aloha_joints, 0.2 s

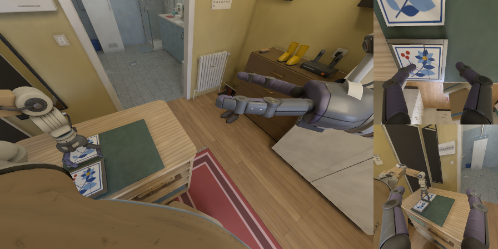R joints 65 33 -34 137 -49 -4 -155, 278 49 534, 10 99 -8, 97 -12 -20, 126, tips 0 -74 146, 0 74 147. L joints 52 100 -79 112 -68 0 -115, 137 560 106, -11 -7 -99, 80 -60 -4, 84, tips 0 51 146, 0 -50 146. Torso joints 600. Base. Camera 71 60 649, 61 23 -75, 38 -92 2
[0.902, 1.747, -1.387, 1.961, -1.187, 0.002, -2.004, 0.67, 0.000, 0.051, 0.146, 0.000, -0.050, 0.146, 1.142, 0.568, -0.593, 2.387, -0.858, -0.063, -2.708, 1.00, 0.000, -0.074, 0.146, 0.000, 0.074, 0.147, 0.600, 0.000, 0.000, 0.000]

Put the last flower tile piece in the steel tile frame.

[0.926, 1.807, -1.325, 2.115, -1.204, -0.107, -1.900, 0.67, 0.000, 0.050, 0.146, 0.000, -0.050, 0.146, 1.141, 0.568, -0.592, 2.387, -0.857, -0.063, -2.708, 1.00, 0.000, -0.074, 0.146, 0.000, 0.074, 0.147, 0.600, 0.000, 0.000, 0.000]
